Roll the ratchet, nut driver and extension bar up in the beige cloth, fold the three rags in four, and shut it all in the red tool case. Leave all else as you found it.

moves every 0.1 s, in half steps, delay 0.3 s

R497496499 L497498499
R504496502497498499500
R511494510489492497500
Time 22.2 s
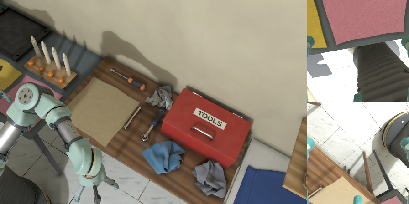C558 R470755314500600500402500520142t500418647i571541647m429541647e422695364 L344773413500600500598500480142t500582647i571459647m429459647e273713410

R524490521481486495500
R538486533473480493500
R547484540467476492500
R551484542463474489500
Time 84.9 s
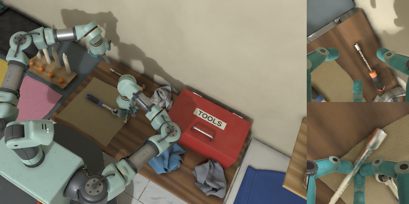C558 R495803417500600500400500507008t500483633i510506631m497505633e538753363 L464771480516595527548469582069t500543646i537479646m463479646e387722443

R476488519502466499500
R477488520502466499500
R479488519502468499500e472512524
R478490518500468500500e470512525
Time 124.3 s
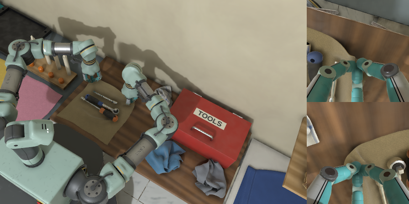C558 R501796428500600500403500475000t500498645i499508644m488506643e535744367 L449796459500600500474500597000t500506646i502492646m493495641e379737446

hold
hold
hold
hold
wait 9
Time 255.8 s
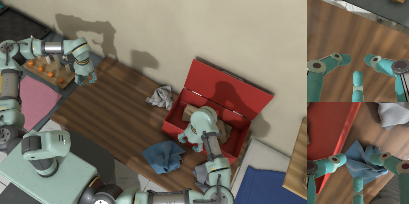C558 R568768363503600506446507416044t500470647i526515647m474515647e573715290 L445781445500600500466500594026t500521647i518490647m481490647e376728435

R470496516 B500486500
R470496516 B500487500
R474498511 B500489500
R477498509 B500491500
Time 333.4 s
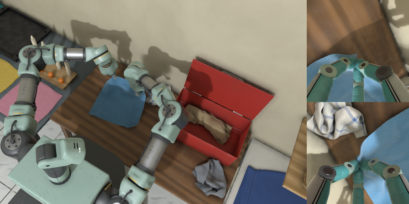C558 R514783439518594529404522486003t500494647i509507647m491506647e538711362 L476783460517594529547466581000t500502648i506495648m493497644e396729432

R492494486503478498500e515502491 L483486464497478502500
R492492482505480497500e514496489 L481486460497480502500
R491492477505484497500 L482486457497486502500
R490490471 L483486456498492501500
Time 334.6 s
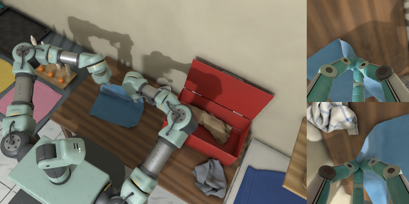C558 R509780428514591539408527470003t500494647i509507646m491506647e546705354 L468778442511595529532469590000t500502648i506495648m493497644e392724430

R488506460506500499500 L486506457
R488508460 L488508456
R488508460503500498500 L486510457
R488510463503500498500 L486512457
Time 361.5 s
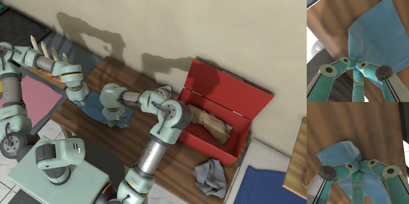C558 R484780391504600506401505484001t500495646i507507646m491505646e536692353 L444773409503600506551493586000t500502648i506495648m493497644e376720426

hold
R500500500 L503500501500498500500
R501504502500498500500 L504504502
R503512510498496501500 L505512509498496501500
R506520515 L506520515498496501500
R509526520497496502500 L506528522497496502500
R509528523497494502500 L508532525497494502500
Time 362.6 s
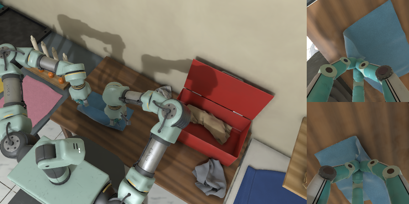C558 R485786396502600504402503479001t500495646i507507646m491505646e537699356 L446779414502600503547496588000t500502648i506495648m493497644e377724428

R512514528498496501500 L516520535498496501500
R509514527498496501500 L517518536498496501500
R509514527498496501500 L517520536
R511516526498496501500 L515520537498498501500
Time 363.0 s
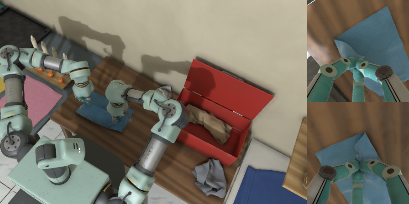C558 R487790401501600502403502477001t500495646i507507646m491505646e537704359 L448784420501600502545498590000t500502648i506495648m493497644e378727428

R512516528 L514522536
R512516528 L516522535
R511516526 L517524532
R513516525 L517524532
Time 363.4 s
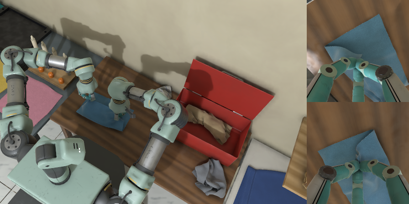C558 R489793406501600500403501475001t500495646i507507646m491505646e537709362 L451788427500600500543500590000t500502648i506495648m493497644e380729429

R513516525 L514526531
R513516525 L514526531
R512518523 L514528531
R512520523 L515528529
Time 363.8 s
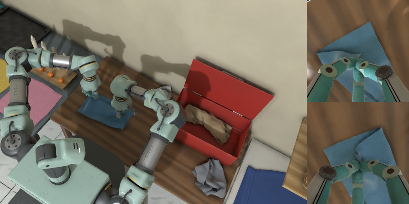C558 R491796411501600500403501475001t500495646i507507646m491505646e537713363 L453793433500600500543500590000t500502648i506495648m493497644e383731430

R512520521 L513528525500498500500
R510518517 L511526519
R506514510 L508518514
R504508507 L507510508
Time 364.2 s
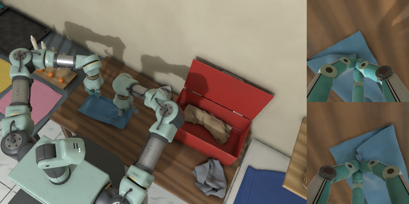C558 R492800416501600500403501475001t500495646i507507646m491505646e536717365 L456798439500600500543500590000t500502648i506495648m493497644e386734431

L504504502
hold
hold
hold
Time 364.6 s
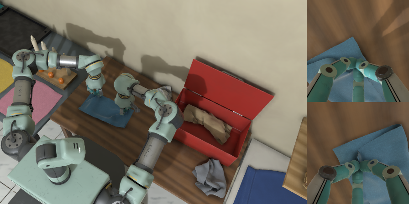C558 R493802418501600500403501475001t500495646i507507646m491505646e536720366 L457801441500600500542500591000t500502648i506495648m493497644e387736431

hold
R501498497498500501500
hold
hold
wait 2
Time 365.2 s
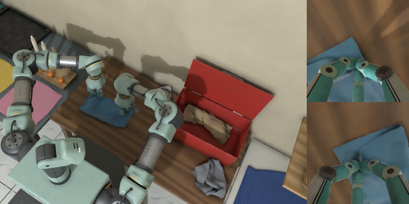C558 R493802418500600500403500475001t500495646i507507646m491505646e536720366 L457801441500600500542500591000t500502648i506495648m493497644e387736431

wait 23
L501498502
L503498505
L505498509
R500498496 L506500510
R497502495 L507504508
R494508494 L507508500
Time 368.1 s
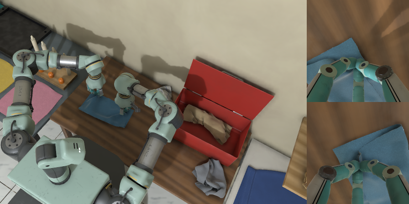C558 R493802418500600500403500475001t500495646i507507646m491505646e536720366 L457801442500600500542500591000t500502648i506495648m493497644e388736431

R491512493 L507510496
R491512493 L507512491
R491510493 L507512491
R494508494 L505508492
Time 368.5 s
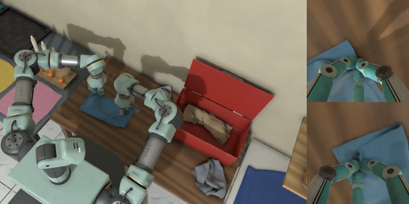C558 R493803417500600500403500475001t500495646i506507646m491505646e536721367 L458803443500600500543500591000t500502648i506495648m493497644e389737432

R497506495 L504504495
hold
hold
hold
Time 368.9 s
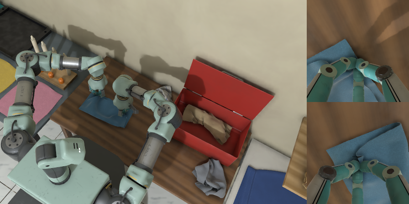C558 R491805417500600500403500475001t500495646i506507646m491505646e535721367 L459805442500600500542500591000t500502648i506495648m493497644e390738432

hold
R503502498t500521486i477483480m527485479 L499496498t500477484i471518475m523512483
R506502499t500506494i491491491m513493490 L498496501t500495494i487509487m509504493
R507502500t500486499i509502499m494504498 L495496503t500517500i508497497m491493501
R510502501t500482500i518507501m485509500 L495498503t500520499i518491499m484489503
R510500501t500477502i520508503m483512502 L495498503t500521501i518489501m483488504
R510496501t500487501i513506502m488508502 L495498503t500513500i513492502m489493502
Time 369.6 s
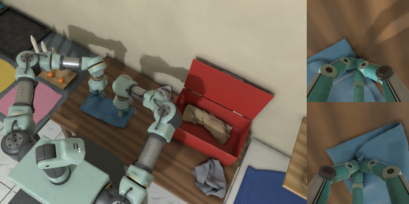C558 R492805417500600500403500475002t500494645i507507645m491504646e535722367 L459805443500600500542500591000t500505647i507496647m492498643e390738432

R508496502 L495496503t500506500
R508498502m496502501 L495496503i501499500
R508498502i500500501 L495496503
R508498502t500502500i497498500m502498500 L495498503
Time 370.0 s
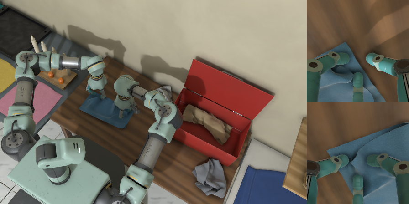C558 R493805417500600500403500475039t500472646i524514646m477514646e536722367 L458805444500600500542500591038t500527647i524486647m476486647e389738432

R508498502t500506499i492496498m507495498 L495498503
R508498502t500509497i488493495m512493495 L497498502
R510498501t500507498i492495497m509495497 L497498502
R509496499t500503500i497498500m503498500 L497496502
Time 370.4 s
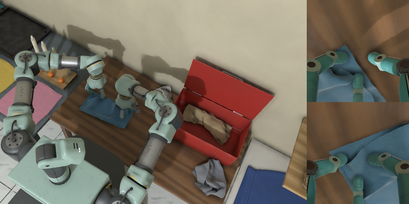C558 R494805418500600500403500475039t500473646i523514647m476514646e537723367 L457805445500600500542500591040t500528647i524486646m476486647e388738432

R506496499t500499501i502501502m498501502e498500501
Re497500502
Rt500499501i502501501m498501501
Rt500499501i502501501m498501501
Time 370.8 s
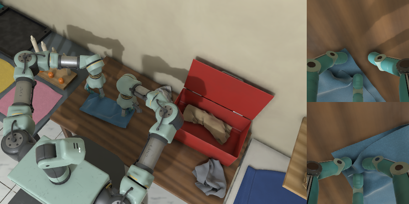C558 R496805419500600500403500475020t500480645i515509644m485509644e537723366 L456805446500600500542500591040t500528647i524486646m476486647e387738432

Ri502501501
Ri502501501m498501501 L501496497
R501490497 L499488498
R500478496 L498478497
R501462495t500499501 L498464497
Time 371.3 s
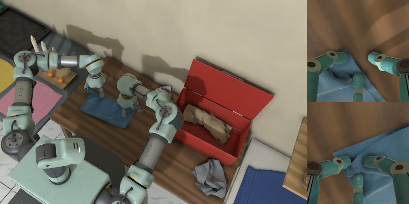C558 R496805419500600500403500475026t500478646i518510646m482510645e537722366 L456805446500600500542500591040t500528647i524486646m476486647e387738432

R500452493t500495501i505503501m495503501 L497452495
R503446494t500494501i506503501m494503501 L497444495
R503446494 L496444493
R501454495t500498500 L497454495
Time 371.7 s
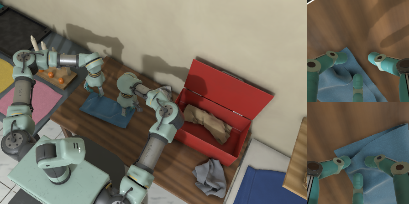C558 R496800419500600500403500475030t500476647i519511646m481511646e537719366 L456800446500600500542500591040t500528647i524486646m476486647e387735431

R501464495i501501500 L498464497
R500478496 L499478498
hold
hold
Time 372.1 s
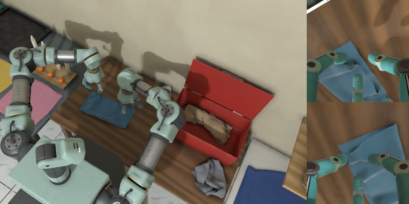C558 R496793418500600500403500475040t500472647i524514647m476514647e537714364 L455792445500600500543500590040t500528647i524486646m476486647e386731431

hold
R497498499501496502500t500496500i503502500m497502500 L497496499
R493500500501492502500t500490500i509505500m491505500 L494494501500498500500
R485502502500482500500m492505500 L487490505500496500500
R478502502502474499500 L483488510500492500500
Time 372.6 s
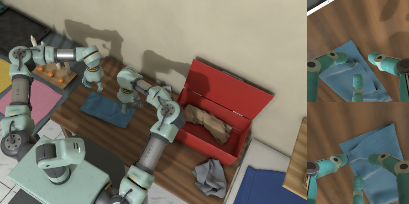C558 R496791418500600500403500474041t500471647i525514647m475514647e537714364 L455791445500600500542500591040t500528647i524486646m476486647e386730431

R470504504502466499500 L476486514500490500500
R466506506500462500500e476520519 L471486517500488500500
R462508506500458500500 L469484518500488500500
R460506507500458500500 L470484520500488500500
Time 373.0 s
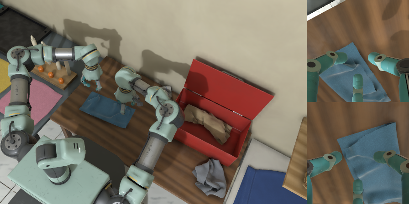C558 R493792419500600500408500461060t500462647i533519647m467519647e536716365 L452790447500600500539500592040t500528647i524486646m476486647e384730430

R462506506500458500500 L470484520500488500500
R462506506500458500500 L470482520501488502500
R462506506500456500500 L469482518501488502500
R462506506501456502500 L469482518501488502500
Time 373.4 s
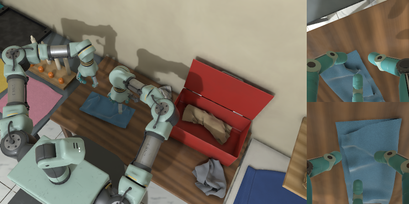C558 R486794421500600500420500440060t500462647i533519647m467519647e531719368 L447788451500600500532500595040t500528647i524486646m476486647e380729429

R462506506501456502500 L469484518500488500500
R463506508502458499500 L470484520500488500500
R465506507502462499500 L473484518500488500500
R470504504500466500500 L476486514500490500500
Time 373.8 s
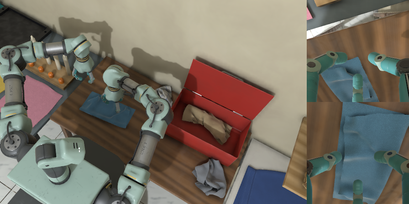C558 R479795422500600500439500421060t500462647i533519647m467519647e527724371 L441785455500600500525500597040t500528647i524486646m476486647e376727428

R478502502500474500500 L483488510500492500500
R484502500500482500500 L487492505
R493500500
L497496499
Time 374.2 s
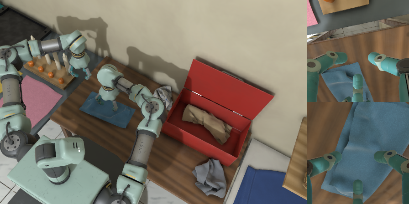C558 R474797424500600500457500410060t500462647i533519647m467519647e522727373 L437783458500600499519500598040t500528647i524486646m476486647e374727427

hold
hold
hold
Rt500489500
Rt500478500
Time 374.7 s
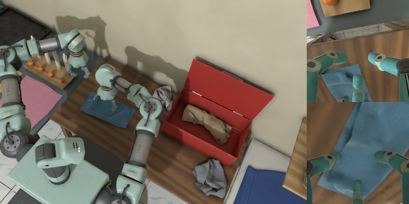C558 R473797424500600500460500408060t500462647i533519647m467519647e521728374 L436783459500600499518501598040t500528647i524486646m476486647e373726427

Rt500479500
Rt500478498
Rt500480497
Rt500483497
Rt500488498
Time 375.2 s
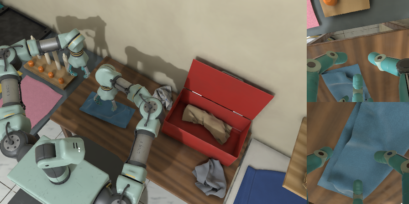C558 R473797424500600500460500408074t500441647i533519647m467519647e521728374 L436783459500600499518501598040t500528647i524486646m476486647e373726427

Rt500490498
Rt500491498
Rt500492498
Rt500492498
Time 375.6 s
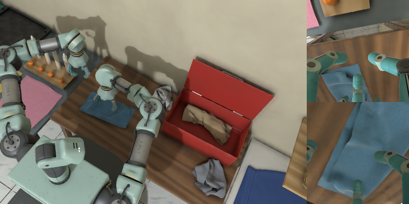C558 R473797424500600500460500408088t500420644i533519647m467519647e521728374 L436783459500600499518501598040t500528647i524486646m476486647e373726427

Rt500492497
Rt500492497
Rt500492496
R501500497t500492496
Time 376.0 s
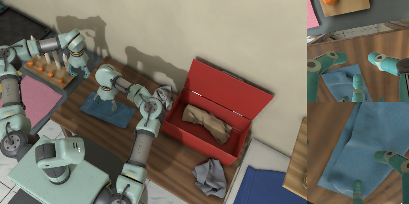C558 R473797424500600500460500408096t500408641i533519647m467519647e521728374 L436783459500600499518501598040t500528647i524486646m476486647e373726427

R501504497t500492495
R501512497t500492495
R502518496t500493495
R502524496
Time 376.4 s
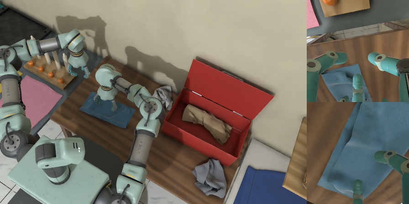C558 R473797424500600500460500408103t500398636i533519647m467519647e521728374 L436783459500600499518501598040t500528647i524486646m476486647e373726427

R502528496t500499499
R502528496t500501501
R502524496t500501501
R502518496
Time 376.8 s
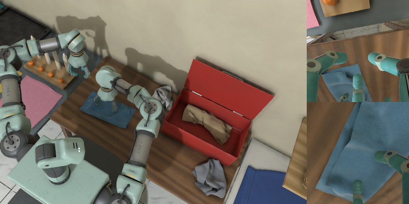C558 R473801424500600500460500408108t500391630i533519647m467519647e522731374 L436783459500600499518501598040t500528647i524486646m476486647e373726427

R503510498
hold
R501502497
hold
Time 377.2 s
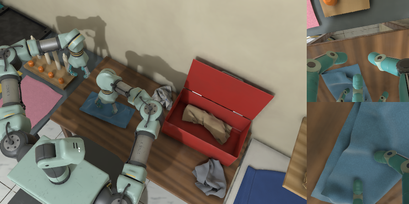C558 R473805424500600500460500408107t500392631i533519647m467519647e522734374 L436783459500600499518501598040t500528647i524486646m476486647e373726427

hold
Ri492495501m508495501
hold
Ri491495501m508495501
Ri490495499m509495499
Ri491495499m509495499
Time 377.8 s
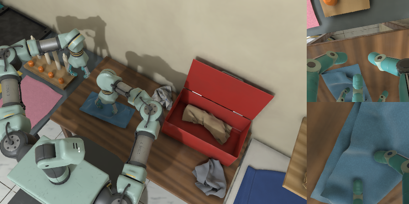C558 R473805424500600500460500408103t500392632i531518647m470518647e522734374 L436783459500600499518500598040t500528647i524486646m476486647e373726427

Rt500500499
hold
Rt500499499
Rt500498499
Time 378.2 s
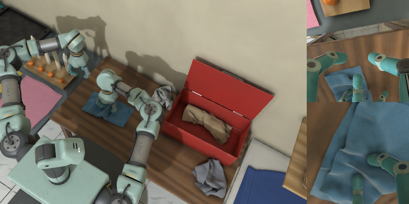C558 R473805424500600500460500408088t500392631i521512647m479512647e522734375 L436783459500600499518501598040t500528647i524486646m476486647e373727427

hold
hold
Rt500501501i491495498m510494497
Ri486492493m514492493
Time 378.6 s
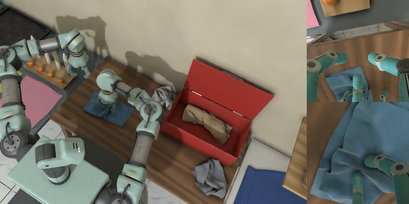C558 R473805424500600500460500408085t500390630i519511646m482510646e522734375 L436783459500600499518500598040t500528647i524486646m476486647e373727427

Rt500501501i486492493m514492493
Ri487493492m513493492
Ri488494492m512494492
Ri487495492m513495492
